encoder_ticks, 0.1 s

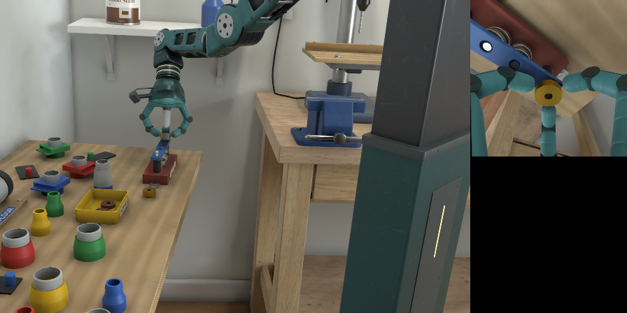R joints 2 44 37 25 -110 39, 549 24 71, 4 0 -100, 77 -64 4, 36, tips 0 -26 136, 23 13 136, -22 13 136. Torso joints 769. Base. Camera -500 880 501, 65 -69 -33, -72 -70 6
2073,2544,2472,2328,795,2497,36,0,-26,136,23,13,136,-22,13,136,769,0,0,2048

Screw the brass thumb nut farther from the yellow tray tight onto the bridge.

2032,2625,2303,2138,801,2180,36,0,-26,136,22,13,137,-23,13,136,769,0,0,2048
